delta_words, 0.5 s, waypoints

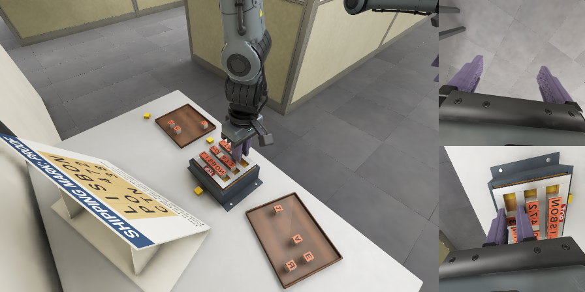R 50 457 383, 1 100 0, -77 1 -64, 19. L 665 344 607, 0 100 0, 50 0 87, 94. Camera 561, -1 74 67, 100 2 0

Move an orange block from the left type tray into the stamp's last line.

R left 1 down 5 tipaway 0 close 10 L right 0
